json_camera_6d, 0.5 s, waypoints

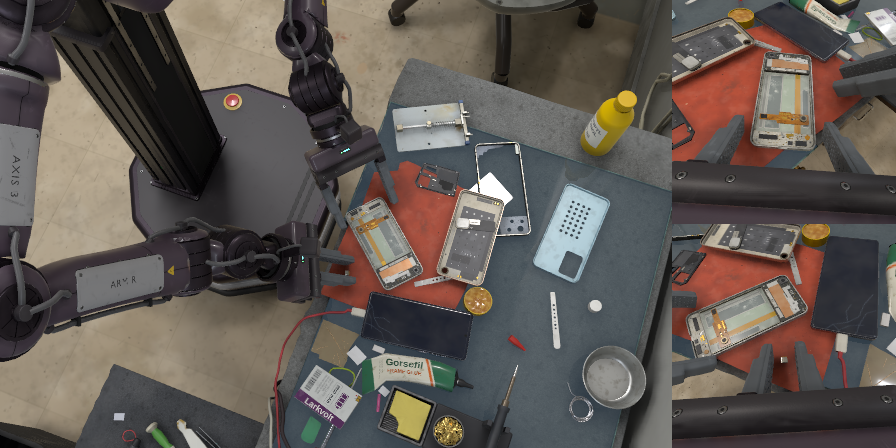R 15 72 1095, 74 17 65, 7 94 -32, 22. L 49 -26 1129, 38 86 33, -89 44 -11, 82. Camera 1083, -4 -32 -95
{"right": {"position": [0.015, 0.072, 1.095], "rotation": [0.665, -0.282, -0.691, 0.068, 0.945, -0.321], "gripper": 0.022}, "left": {"position": [0.049, -0.026, 1.129], "rotation": [0.243, 0.254, -0.936, -0.893, 0.435, -0.114], "gripper": 0.082}}

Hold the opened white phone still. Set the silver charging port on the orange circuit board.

{"right": {"position": [0.014, 0.074, 1.102], "rotation": [0.664, -0.280, -0.693, 0.069, 0.946, -0.316], "gripper": 0.013}, "left": {"position": [0.048, -0.025, 1.133], "rotation": [0.241, 0.256, -0.936, -0.895, 0.432, -0.112], "gripper": 0.073}}
